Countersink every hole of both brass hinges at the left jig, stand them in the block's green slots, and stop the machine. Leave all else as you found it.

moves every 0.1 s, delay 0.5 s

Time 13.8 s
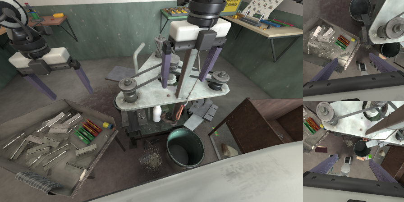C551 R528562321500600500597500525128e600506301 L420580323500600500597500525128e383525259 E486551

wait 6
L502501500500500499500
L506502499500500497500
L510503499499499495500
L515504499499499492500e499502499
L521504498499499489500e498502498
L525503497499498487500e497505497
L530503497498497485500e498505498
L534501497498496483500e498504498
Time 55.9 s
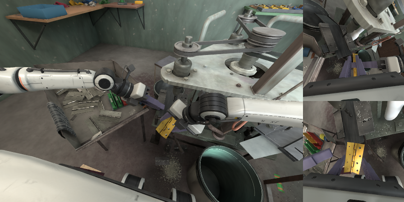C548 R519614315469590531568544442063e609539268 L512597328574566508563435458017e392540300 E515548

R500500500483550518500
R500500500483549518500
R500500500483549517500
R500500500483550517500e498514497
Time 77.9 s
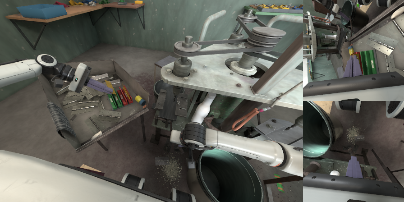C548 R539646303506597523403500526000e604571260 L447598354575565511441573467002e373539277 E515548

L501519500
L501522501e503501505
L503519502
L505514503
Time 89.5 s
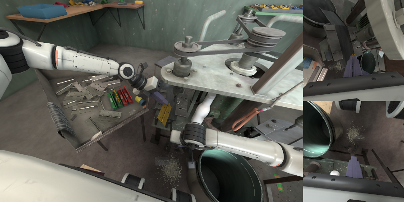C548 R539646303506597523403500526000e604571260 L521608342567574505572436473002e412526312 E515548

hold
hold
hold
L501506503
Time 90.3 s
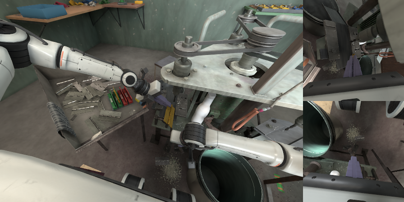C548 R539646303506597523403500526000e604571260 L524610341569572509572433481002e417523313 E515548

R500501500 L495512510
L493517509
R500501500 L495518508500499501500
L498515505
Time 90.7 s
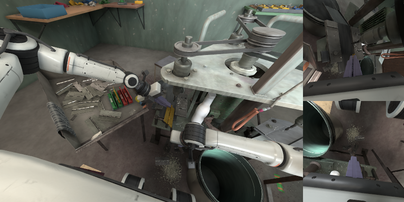C548 R539646303506597523403500526000e604572260 L525615344569572509572433481002e418528314 E515548

R500502500 L499510503
R499508498 L500503504500500500500
R499516497500499500500 L501499506
R499521497 L504497511
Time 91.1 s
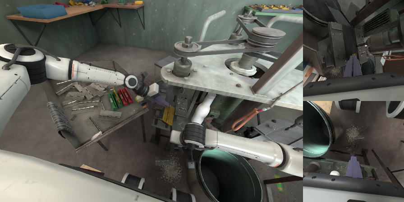C548 R539646303506597523403500526000e604572260 L523620349570571508571432481002e417536314 E515548

R500526498 L507495516
R500526500e496507498 L507495517500500500500
R501522501 L505495515
R501516502 L504497511
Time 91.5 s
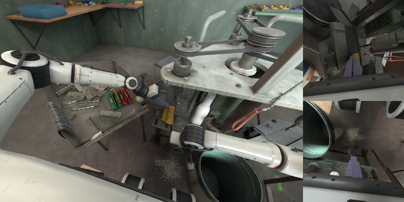C548 R539649303506597523403500526000e604572260 L523622350571570508570431481002e417540314 E515548

R501511502 L503498507
R501506502 L501499504
hold
hold
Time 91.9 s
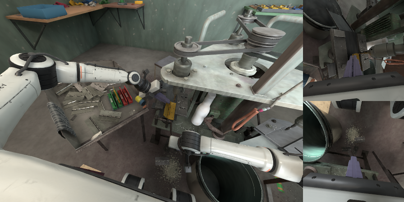C548 R539658302506597523403500525000e603576258 L526620357570571508571432481002e420541315 E515548

hold
hold
hold
R501509503 L500498500
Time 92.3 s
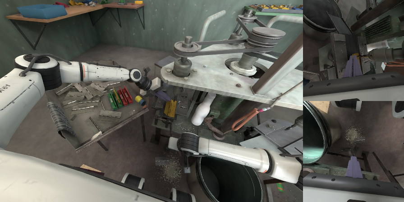C548 R539661302506597523403500525000e602577258 L527619360570571508571432481002e422542315 E515548

R501515504 L500497500501499500500
R502515505 L500497500
R502511505
R501507504
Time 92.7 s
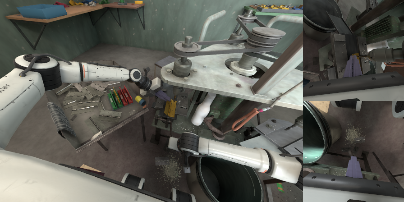C548 R539661302506597523403500525000e602577258 L527619360570571508571432481002e422542315 E515548

L500499500
hold
R501504504
R501499502 L500500500
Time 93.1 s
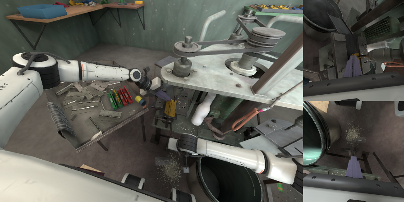C548 R539665302506597523403500525000e601579258 L527618360570571510571432482001e421541315 E515548

R501494501 L500501500
R500491501 L500502500
R500492501 L500502502
R501496501 L501501511
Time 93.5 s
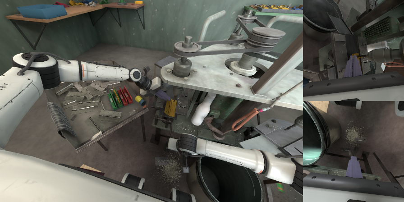C548 R539665302506597523403500525000e600579258 L527618360570571510571432482002e421541315 E515548

L502500519e511506502
R501502502 L501500519e511505502
L501500514
hold
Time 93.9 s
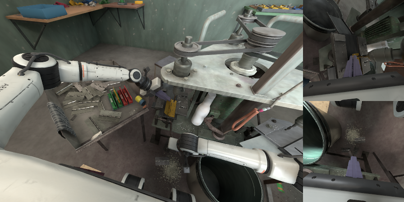C548 R539662302506597523403500525000e601578258 L527619360570571510571432481002e421542315 E515548

L500500502
hold
hold
hold
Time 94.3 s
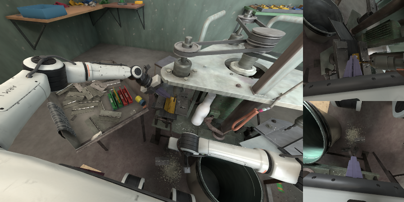C548 R539661302506597523403500525000e602577258 L527619367570571510571432481002e425544316 E515548

hold
hold
hold
R501508503 L500498501
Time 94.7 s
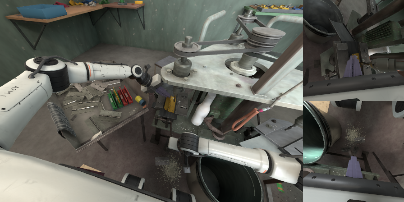C548 R539661302506597523403500525000e602577258 L527619367570571510571432481002e426545316 E515548

R501514504 L500497501
R502515505 L500497501
R502511505
R501507504
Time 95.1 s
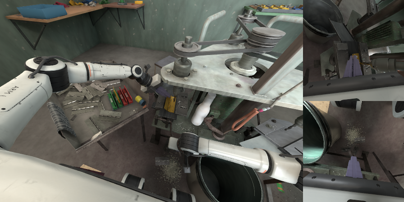C548 R539661302506597523403500525000e602577258 L527619367570571510571432481002e426545316 E515548

hold
hold
R501504504
R501499502 L500500500
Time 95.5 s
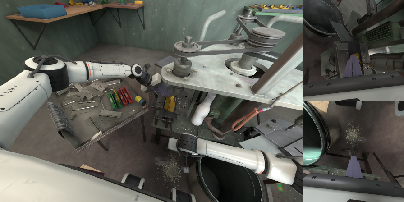C548 R539665302506597523403500525000e601579257 L527618368570571510571432482002e426544316 E515548

R501494501 L500501500
R500491501 L500502500
R500492501 L501503501
R501496501 L505502510
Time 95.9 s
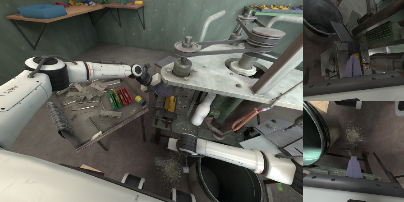C548 R539665303506597523403500525000e600579258 L527618368570571510571432482002e426544316 E515548

L509501518
R501502502 L509500517
L506500512
hold
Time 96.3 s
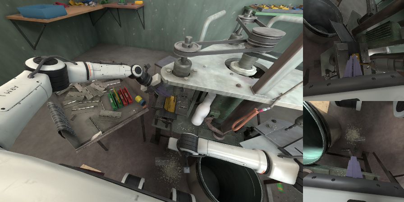C548 R539662302506597523403500525000e601578258 L527619368570571510571432481002e426545316 E515548

hold
L500500501
hold
hold
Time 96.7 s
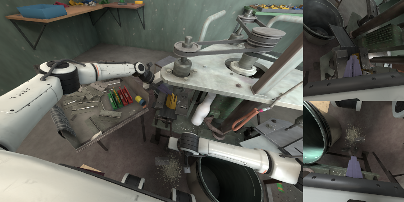C548 R539661302506597523403500525000e602578258 L530619374570571509571432481002e432548317 E515548

hold
hold
hold
R501509503 L500498500
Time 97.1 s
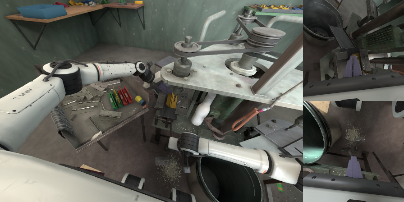C548 R539661302506597523403500525000e602578258 L531619375570571510571432481002e434548317 E515548

R501515504 L500497500
R502514505e497502501 L500497500
R502511505
L501499500
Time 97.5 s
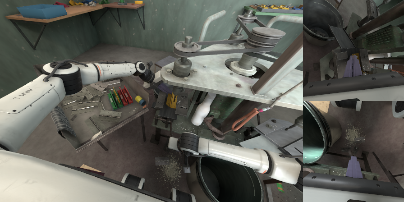C548 R539661302506597523403500525000e602578258 L531619375570571510571432481002e434548317 E515548

hold
hold
hold
R501500503 L501500500
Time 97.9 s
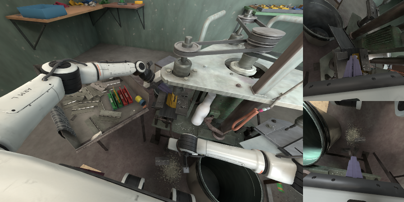C548 R539665302506597523403500525000e601579258 L531618375570571510571432481002e434548317 E515548

R501494501 L500501500
R500491501 L500502500
R500492501 L500503502
R501496501 L500502512
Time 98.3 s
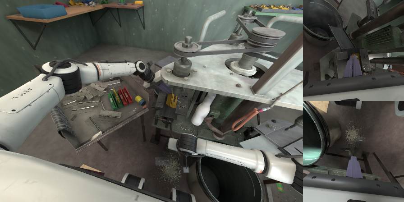C548 R539665302506597522403500525000e601579258 L531618375570571510571432481002e434548317 E515548

L501501520
L501501518
R501502502 L501500512
L500500507
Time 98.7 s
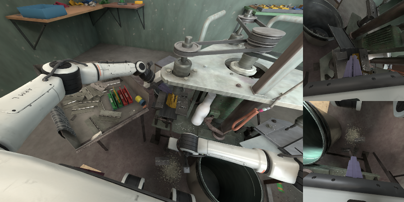C548 R539662302506597523403500525000e601578258 L531619375570571510571432481002e434548317 E515548

L500500503
hold
hold
hold
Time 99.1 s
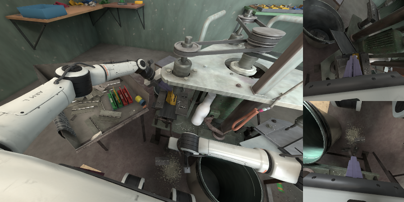C548 R539661302506597523403500525000e602577258 L531619382570571509571432481002e441551316 E515548

hold
hold
R501508503 L500498500
R501514504 L500497500
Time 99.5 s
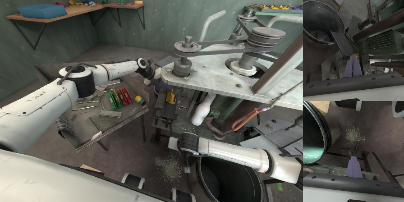C548 R539661302506597523403500525000e602577258 L531619383570571510571432481002e444551316 E515548

R502515505 L500498500
R502512505 L500499500
hold
L500499500
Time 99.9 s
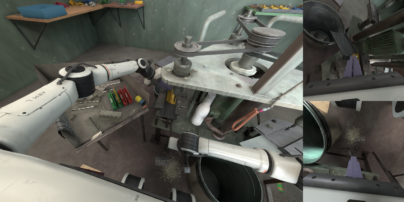C548 R539661302506597523403500525000e602577258 L531619383570571510571432481002e443551316 E515548

hold
hold
R501500502 L500500500
R501494501 L500501500
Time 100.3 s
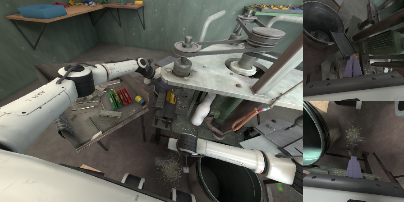C548 R539665303506597523403500525000e601579258 L531618383570571510571432481002e443551316 E515548

R500491501 L500502500
R500490501 L499502499
R500489501 L498502491e488494502
R500486501 L496501482
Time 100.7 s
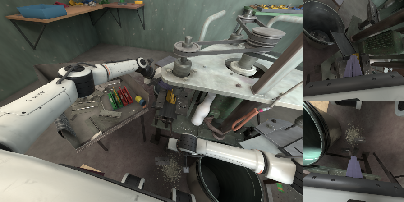C548 R539665302506597523403500525000e600579258 L531618383570571510571432481002e443551316 E515548

R501481501 L492499471
R501476502 L489500461
R501474504e505487506 L488499457
R502476504e504487506 L490500456
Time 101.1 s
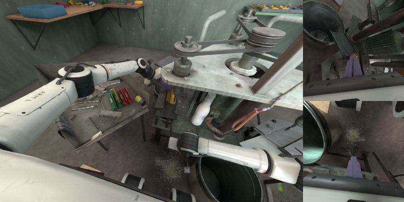C548 R539661302506597523403500525000e601578258 L531619382570571510571432481002e443551316 E515548

R501486503 L492500464
L494500475
R500499501 L497499488
hold
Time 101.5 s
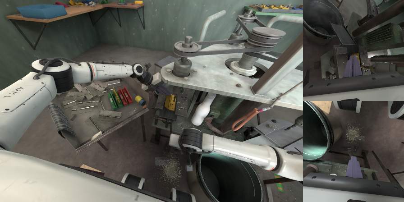C548 R539651302506597523403500525000e603574259 L527619369570571511571432481002e429546316 E515548

L501500499
hold
hold
hold
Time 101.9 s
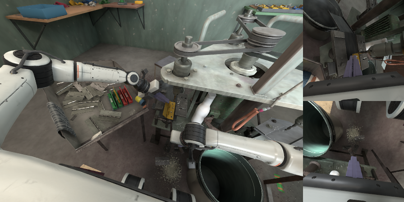C548 R539646303506597523403500525000e604571260 L524619355570570510571432481002e418540314 E515548

hold
R501492499500501501540 L497499491
R502482499501501503540 L494499481e494485499
R504468499501501504540e507494496 L492496468502501500500e491476497
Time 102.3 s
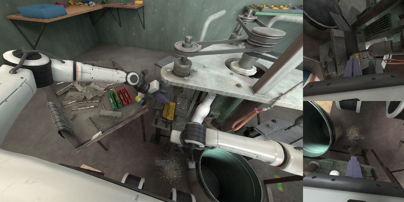C548 R539646303506597523403500525000e604571260 L524619355570571510571432481002e418539314 E515548

R505458499501501506540e518481494 L492493458504504500500e491468496
R506451499501501507540 L494486454507508498500e496461495
R505448500501501508540 L498479457510511497500
R501448500501502509540 L499482466509510498500
